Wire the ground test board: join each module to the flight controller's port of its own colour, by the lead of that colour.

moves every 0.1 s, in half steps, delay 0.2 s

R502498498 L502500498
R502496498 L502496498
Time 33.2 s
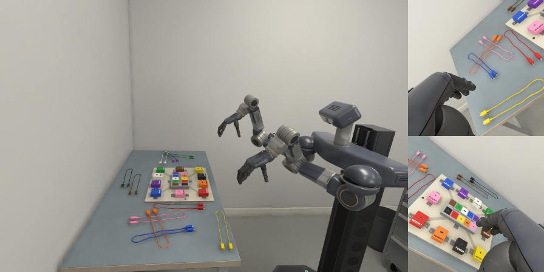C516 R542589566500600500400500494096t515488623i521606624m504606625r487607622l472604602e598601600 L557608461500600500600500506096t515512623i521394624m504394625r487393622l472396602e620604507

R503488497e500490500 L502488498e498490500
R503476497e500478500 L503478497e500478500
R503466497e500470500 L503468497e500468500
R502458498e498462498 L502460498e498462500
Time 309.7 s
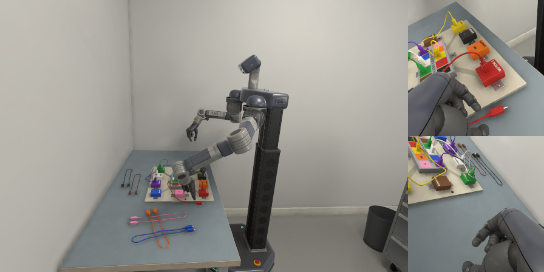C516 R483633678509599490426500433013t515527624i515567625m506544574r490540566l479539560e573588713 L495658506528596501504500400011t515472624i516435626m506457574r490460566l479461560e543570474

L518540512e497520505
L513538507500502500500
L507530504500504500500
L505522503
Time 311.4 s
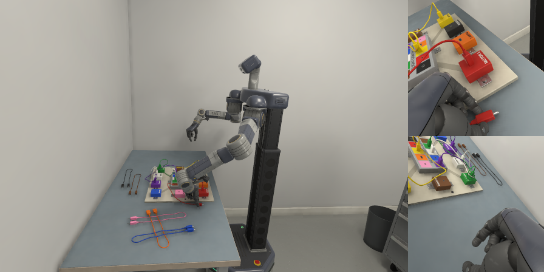C516 R483633678509599490426500433013t515527624i515567625m506544574r490540566l479539560e572589713 L500671509528596499500499400004t516468625i516442626m506457574r490460566l479461560e543577475

Lt500486495i502512495m500500497r500500497l500500497
Lt501483494i503514494l501500497
Li502513495m500500497r500500497l501500497e508512502
Lt501485495m500500497r500500497l501499497e518532504
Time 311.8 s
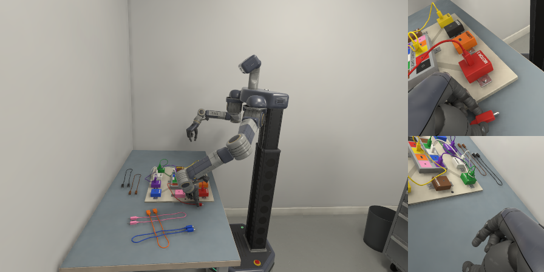C516 R483633678509599490426500433013t515527624i515567625m506544574r490540566l479539560e572589713 L500671509528596499500499400003t516468625i516444625m506457573r490460565l479461559e543577475

Lm500500497e527546506
Lm500500497r499500497l500500498e528552510
Lm500500497r499500497l500500498e528552514
Le525552518
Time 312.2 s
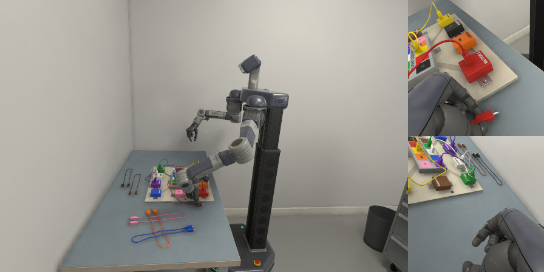C516 R483633678509599490426500433013t515527624i515567625m506544574r490540566l479539560e572588713 L500671509528596500500499400002t516467624i516444625m506457570r491460561l479460555e546583476

Lm500500497r500499498l500499498e522552521
Le519552527
L502494502500498502500e518542522
L499476504501496504500m500499498r500499499l500499499e519518506
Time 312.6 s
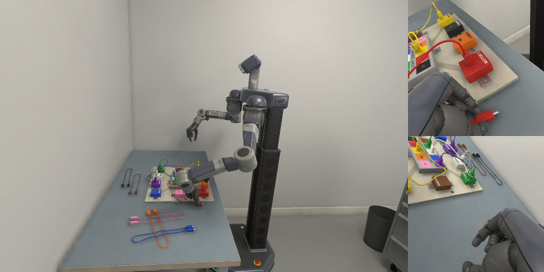C516 R483633678509599490426500433013t515527624i515567625m506544574r490540566l479539560e572588713 L500671509528596500500500400002t516467624i516444625m507456566r490460558l479460553e552594479

L492456508500488508500t501489497i502510497
L482442518498470516500t500493498i501506498r500499499
L475444531497456524500r500498500
L471456537492450529500m500500501l500500501
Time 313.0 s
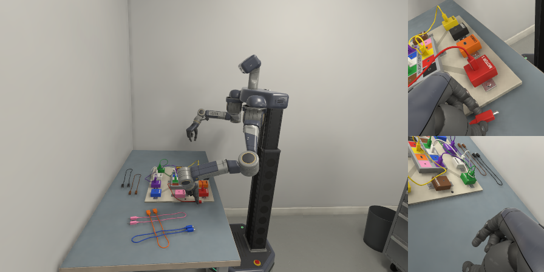C516 R483633678509599490426500433013t515527624i515567625m506544574r490540566l479539560e572588713 L499667510526597501503500400002t516467624i516444625m507456564r490459557l478459552e557599481

L467468538490448528500r500499501
L467478540488448528500e554524522
L466484542484448527500m500500501
L464488541482448525500t500492498i501509497
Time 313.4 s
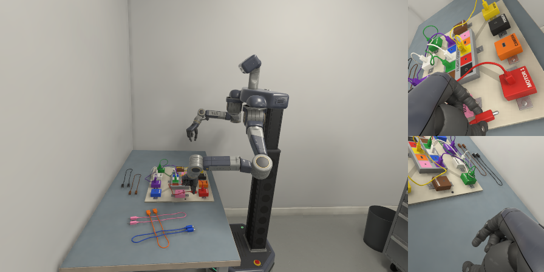C516 R484633678509599490426500433013t515527624i515567625m506544574r490540566l479539560e572588713 L491656518504600501541499409003t515467624i516443626m507455564r490457557l478458552e572603483

L464492543481448522500t501491498i502510497m500500499
L466496542479450522500t501489497i502511496r499500499l501500499e498560563
L465498539477452520500t501487496i502512495e488570583
L463502537476452515500t501486496i502514495l500500499
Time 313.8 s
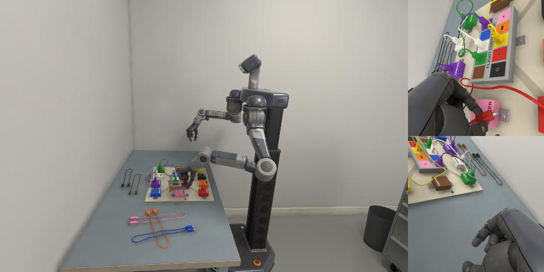C516 R483633678509599490426500433013t515527624i515567625m506544574r490540566l479539560e572588713 L482654527488598485573499432003t515467624i516443625m507455565r490457557l478458552e578610490

L465508537475452513500i502514495
L471514530477460509500t502485495m500500499r500499499
L481518522483470504500
L494514509489484502500
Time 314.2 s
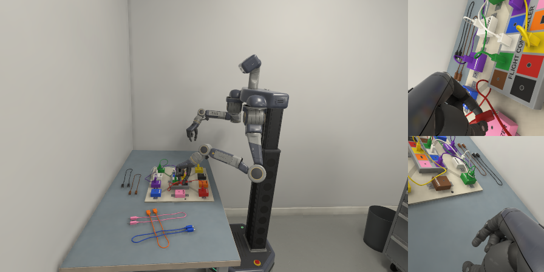C516 R483633678509599490426500433013t515527624i515567625m506544574r490540566l479539560e572588713 L474653535485592464593500463002t515466624i516444625m507455563r490457557l478458551e573624511

Lt501488496i502512495
L503502497t501493498i502508497
Lt501494499i501507498m500500501r500501500
Lr500501501l501500501
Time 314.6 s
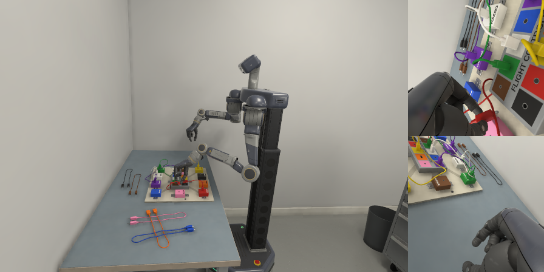C516 R483633678509599490426500433013t515527624i515567625m506544574r490540566l479539560e572588713 L471655538488588454597500476002t516466624i516443626m507455563r490457556l478458551e570628520

Lm500500502
Lr500500501
L503502497
hold
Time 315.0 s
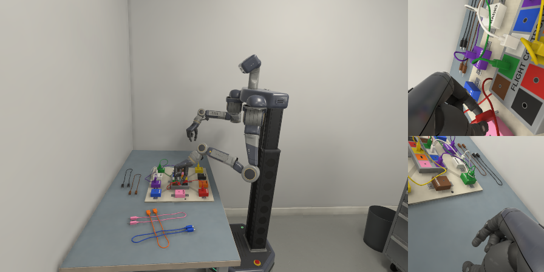C516 R483633678509599490426500433013t515527624i515567625m506544574r490540566l479539560e572588713 L471656538488588454597500476003t516467625i516443626m507455563r490458557l478459551e570628520

hold
hold
L500516502498500500500
L499530504
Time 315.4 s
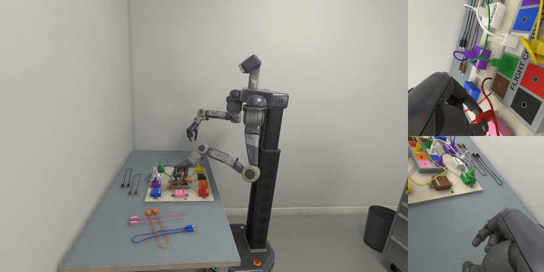C516 R483633678509599490426500433013t515527624i515567625m506544574r490540566l479539560e572588713 L471656537488588454597500476003t516467625i516443626m507455565r490457557l478458552e570628520

L500518508500500500500
L503498513504500499500t500492498
L505490515508500500500
L505490515511500498500
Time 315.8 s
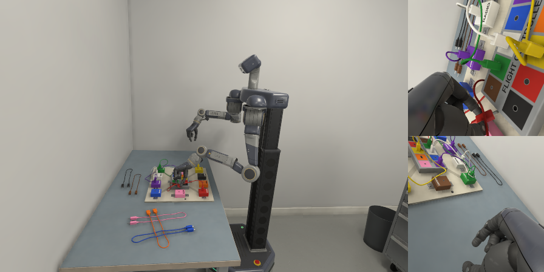C516 R483633678509599490426500433013t515527624i515567625m506544574r490540566l479539560e572588713 L471660539489588454597499476003t516467625i516443626m507455565r490457557l478459552e570629521

L507494516511500498500
L507496516509500498500
hold
L503498503
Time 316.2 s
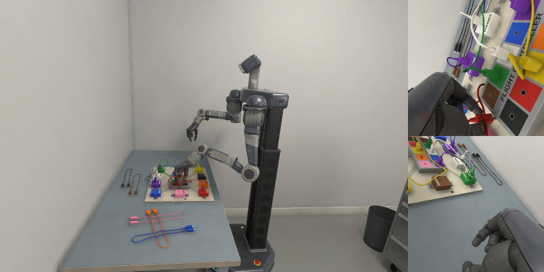C516 R483633678509599490426500433013t515527624i515567625m506544574r490540566l479539560e572588713 L472659543490591461597500476003t515467625i516443626m507455565r490457557l478459552e570629523

hold
L502500498502500500500
hold
hold
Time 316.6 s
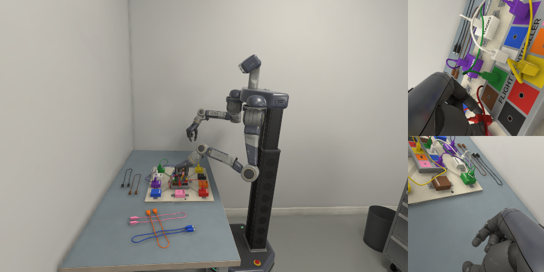C516 R483633678509599490426500433013t515527624i515567625m506544574r490540566l479539560e572588713 L472658544491592462597500476003t515467625i516443626m507455565r490457557l478458552e570629524

hold
hold
L503480503498498502500t501490497i501510497
L508464512495498503500i502510497m500500499
L517466543490494506500r500500499
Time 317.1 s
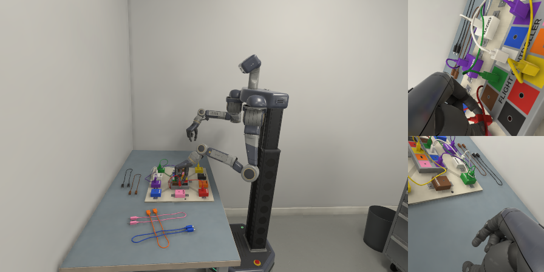C516 R483633678509599490426500433013t515527624i515567625m506544574r490540566l479539560e572588713 L472658544491592462597500476003t515467625i516443626m507455565r490457557l478459552e570629523

L525474571485490511500l500500499e479504520
L527488574483492511500m500500499e471502512
L522504558486494509500t501489497i501512496e470500508
L513510534491496504500t502487496i502514495e478498505
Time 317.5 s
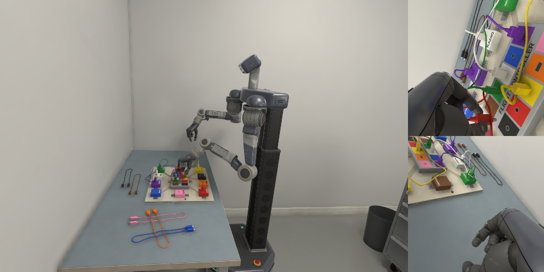C516 R483633678509599490426500433013t515527624i515567625m506544574r490540566l479539560e572588713 L475651555487588454598504481002t514466625i517443626m507455564r490457557l478459551e567630527

L506504511498498502500t502485495i502515494r500499499e489498502
Lt502484495i503516494e498500500
Lt502490497i502510496m500500499
Li502510497
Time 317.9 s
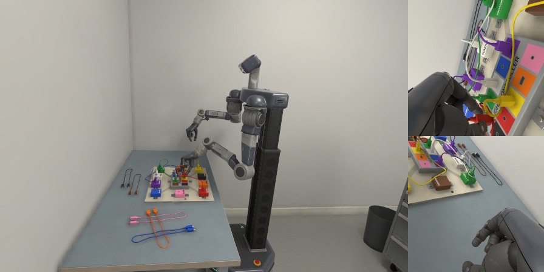C516 R483633678509599490426500433013t515527624i515567625m506544574r490540566l479539560e572588713 L477652561486585448598506483002t514466625i516444626m507455563r490457556l478459551e562630528

hold
hold
hold
hold
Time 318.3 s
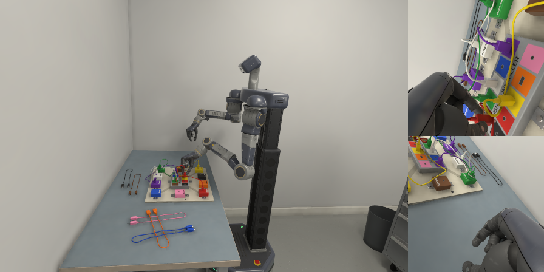C516 R483633678509599490426500433013t515527624i515567625m506544574r490540566l479539560e572588713 L478652561486585449598506483002t514467625i517443626m507455562r490457556l478459551e562630528

hold
hold
hold
hold
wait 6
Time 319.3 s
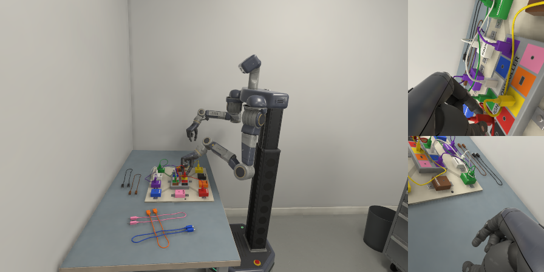C516 R483633678509599490426500433013t515527624i515567625m506544574r490540566l479539560e572588713 L477652561486585449598506483002t514467625i517443626m507455562r490457556l478459551e562630528

hold
hold
hold
hold
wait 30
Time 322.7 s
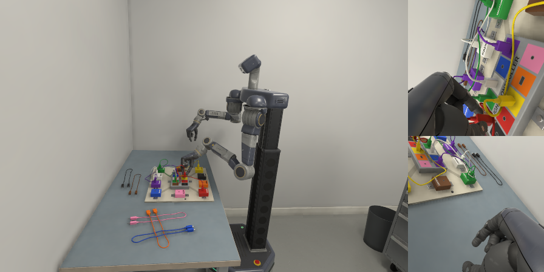C516 R483633678509599490426500433013t515527624i515567625m506544574r490540566l479539560e572588713 L477652561486585449598506483002t515467625i517443626m507455562r490457556l478459551e562630528

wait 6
L502508498503502507500e518500494
L504516499505504513500e523496472
L507514497507504516500e508490457
L507514497506504511500e500488455
L505512497e498492473
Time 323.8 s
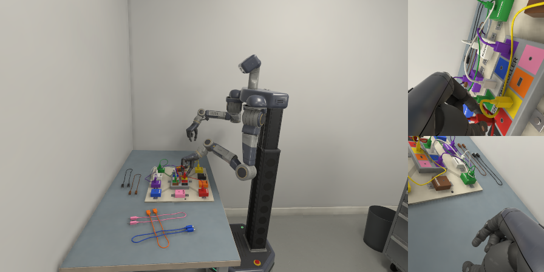C516 R483633678509599490426500433013t515527624i515567625m506544574r490540566l479539560e572588713 L477654561483585450598509482003t515467625i517443626m507455562r490457556l478459551e565629525

L501508496502500502500e500498490
L500506498
L501506496
L503510497
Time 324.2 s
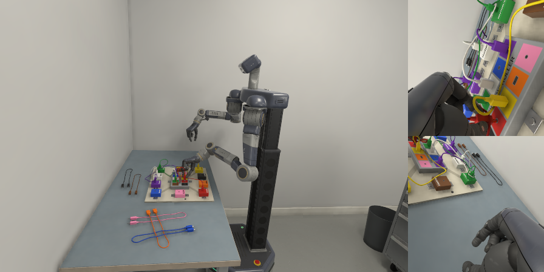C516 R483633678509599490426500433013t515527624i515567625m506544574r490540566l479539560e572588713 L478657561476585453597517480003t515467625i517443626m507455562r490457556l478459551e565628519

L503512497
Lt501488497i501513496
L502506498t502486496i502514495
Lt502484495i502517494
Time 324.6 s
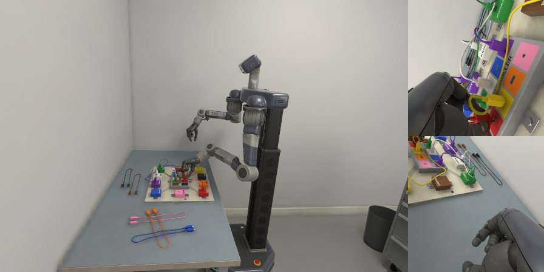C516 R483633678509599490426500433013t515527624i515567625m506544574r490540566l479539560e572588713 L478658561475585453596518480002t514466624i517443626m507455562r490457556l478459551e565627518

Lt503482494i503519492
L503504497t503479493i504522491
L503510495t504478492i504522490
L506514493
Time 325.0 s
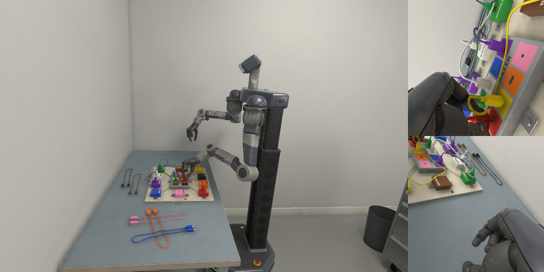C516 R483633678509599490426500433013t515527624i515567625m506544574r490540566l479539560e572588713 L478658561475585453596518480002t513466624i516443626m507455562r490457556l478459551e565627518

L506514493
hold
hold
hold
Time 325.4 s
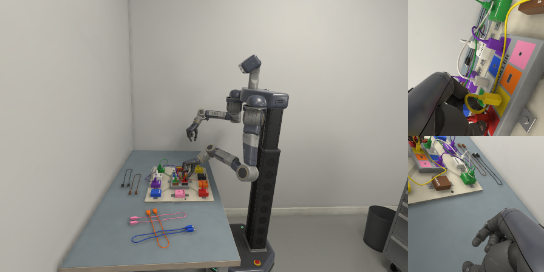C516 R483633678509599490426500433013t515527624i515567625m506544574r490540566l479539560e572588713 L478660560475585453596518480000t513465624i518444626m507455562r490457556l478459551e564627516

Lt504476491i502525489
Lt504475490i502526488
L503512495
L504514493
L504514493
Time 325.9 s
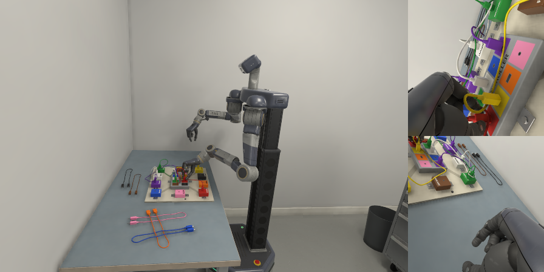C516 R483633678509599490426500433013t515527624i515567625m506544574r490540566l479539560e572588713 L478660561475585453596518480000t512464624i517443626m507455562r490457556l478459551e564627516

hold
hold
L501504496
L500498498
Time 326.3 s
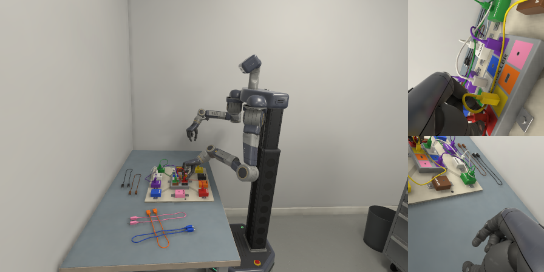C516 R484633678509599490426500433013t515527624i515567625m506544574r490540566l479539560e572588713 L478660561474585453596518480000t511464624i517443626m507455562r490457556l478459551e564627516

L500496498
L502494498
Lt504482494i502520492
Lt504484495i502518493
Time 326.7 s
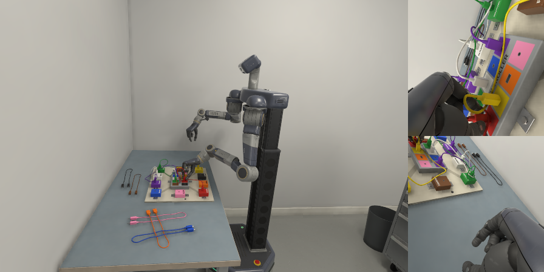C516 R483633678509599490426500433013t515527624i515567625m506544574r490540566l479539560e572588713 L478660561475585453597517481000t512465624i517443626m507455562r490457556l478459551e564627517

Lt504482494i503520492
Lt504478492i504522491
Lt504476491i503525489
Lt504475490
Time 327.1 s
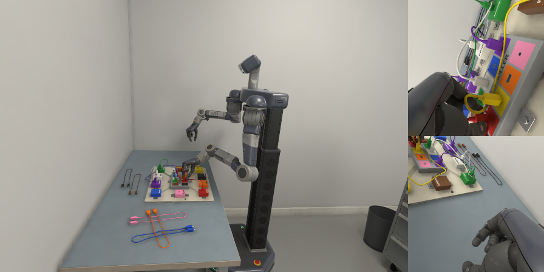C516 R483633678509599490426500433013t515527624i515567625m506544574r490540566l479539560e572588713 L478659561476585453597517481001t513466625i518444626m507455562r490457556l478459551e564627517

Lt504482493i502517492m500500503r500501502l500501501
Lt502496498i499503497m500501506r500501504l501501503
Lt502505500i498492499m500503509r500504507l501502507
Lt502506500i498491500m499501508r500502508l501501505
Lt502506500i498490500
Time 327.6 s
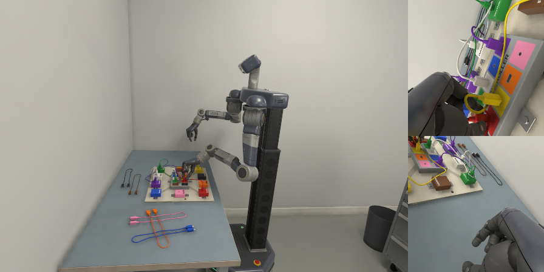C516 R483633678509599490426500433013t515527624i515567625m506544574r490540566l479539560e572588713 L478660561476585453597517481002t513466624i517443626m507456565r490458558l478459552e564627517

Li499495500m499499503l500500502
Lt500501500i500499500
L502498500i500501500m500500501r500500501l500500502
L505488505
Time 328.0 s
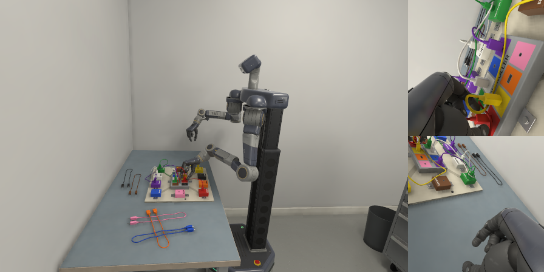C516 R483633678509599490426500433013t515527624i515567625m506544574r490540566l479539560e572588713 L478659561475585453597517481012t515472624i515434625m506457573r490460565l479461557e564627517

L512476511
L517460516
L521450515502500498500
L515450507516502491500
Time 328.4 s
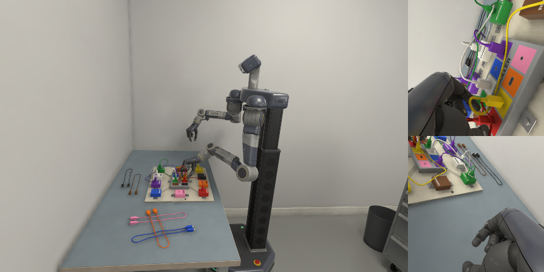C516 R483633678509599490426500433013t515527624i515567625m506544574r490540566l479539560e572588713 L479657562475585453597517480012t515472624i515434625m506457574r490460566l478461559e565628519

L503454497528504484500e524510532
L499460494531504482500e534514559
L500466492528502486500e520512556
L500470492525502487500e487502513
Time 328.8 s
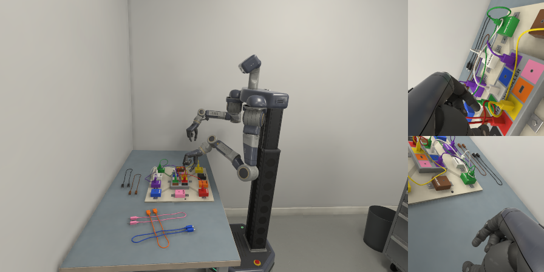C516 R483633678509599490426500433013t515527624i515567625m506544574r490540566l479539560e572588713 L482646565481591464597513481012t515472624i515434625m506457574r490460566l478461559e567629524

L499470494526502485500e459494472
L498462491530502484500
L498458491533502483500
L499470494523502487500
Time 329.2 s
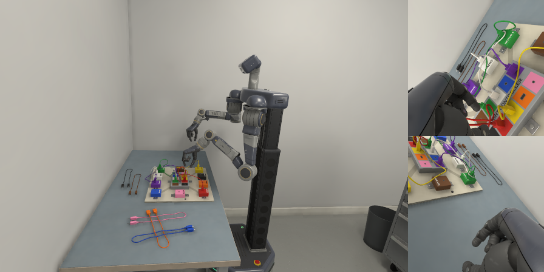C516 R483633678509599490426500433013t515527624i515567625m506544574r490540566l479539560e572588713 L482639565491598483598505481012t515472624i515434625m506457574r490460566l478461559e566630528

hold
hold
hold
L502476498
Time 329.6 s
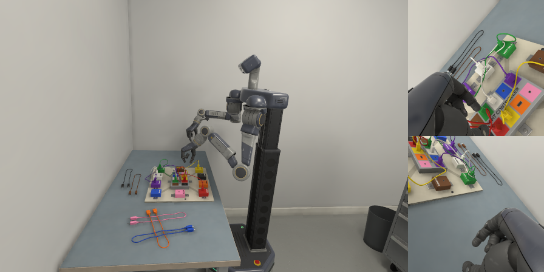C516 R483633678509599490426500433013t515527624i515567625m506544574r490540566l479539560e572588713 L481633564500600500598500480012t515472624i515434625m506457574r490460566l478461559e558628522

L502454498
L502448498
L502454498
L502472498
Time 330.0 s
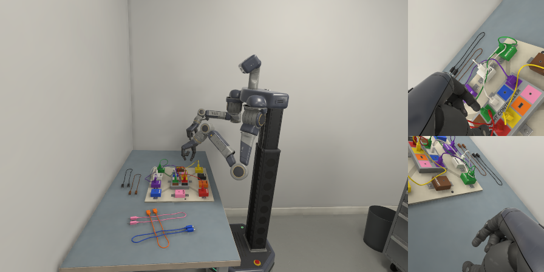C516 R483633678509599490426500433013t515527624i515567625m506544574r490540566l479539560e572588713 L481628564500600500598500480012t515472624i515434625m506457574r490460566l478461559e553626519

hold
hold
L502500498
L501502496498502500500
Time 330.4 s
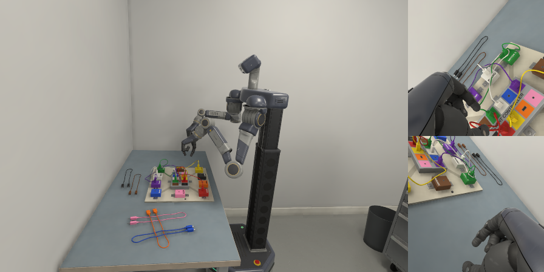C516 R483633678509599490426500433013t515527624i515567625m506544574r490540566l479539560e572588713 L482622564500600500598500480012t515472624i515434625m506457574r490460566l478461559e546623516

L496504489496504499500
L493510478493506496500
L491516465487510493500
L488520454484516490500
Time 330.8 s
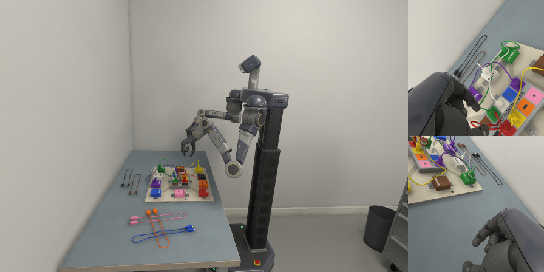C516 R483633678509599490426500433013t515527624i515567625m506544574r490540566l479539560e572588713 L481623563501600498597498478012t515472624i515434625m506457574r490460566l478461559e546623516

L486522444483520486500
L485524431483522484500
L483526420483526484500
L485524411484530482500
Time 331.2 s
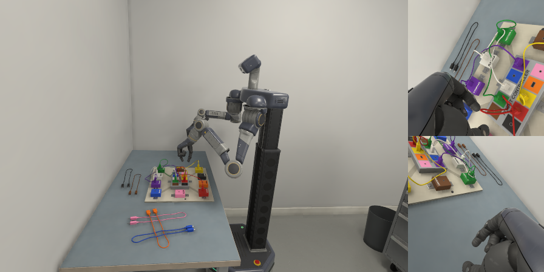C516 R483633678509599490426500433013t515527624i515567625m506544574r490540566l479539560e572588713 L478628552509598484593486466012t515472624i515434625m506457574r490460566l478461559e545620512

L489522401485532482500
L493518392490534481500
L497512387494534482500
L501508384497534485500
